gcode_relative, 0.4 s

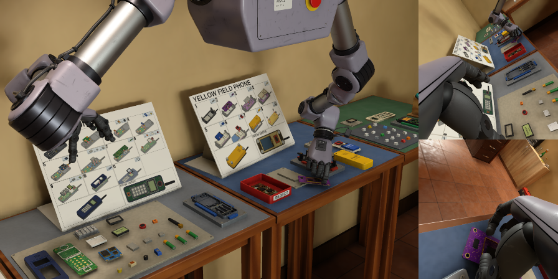R 186 -453 8, 9 9 -99, -62 78 2, 16, tips 16 25 107, 23 68 108, 5 44 66, -12 41 59, -27 38 53. L 320 281 293, 0 -17 -98, -18 97 -17, 96, tips 15 12 123, 26 -105 124, 5 -106 125, -16 -106 122, -40 -102 103. Base. Camera -796 791 767, 73 -58 -36, -63 -78 -3

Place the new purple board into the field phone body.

T1 G91 G1 X6.2 Y6.1 Z1.6 A0.0 B0.0 C0.5 S31.0
T1 M100 (thumb) 0.0 -9.0 2.0
T1 M100 (index) 1.2 9.2 3.3
T1 M100 (middle) 0.0 -0.2 7.8
T1 M100 (ring) 0.1 -0.9 6.4
T1 M100 (little) -0.2 -1.3 5.6
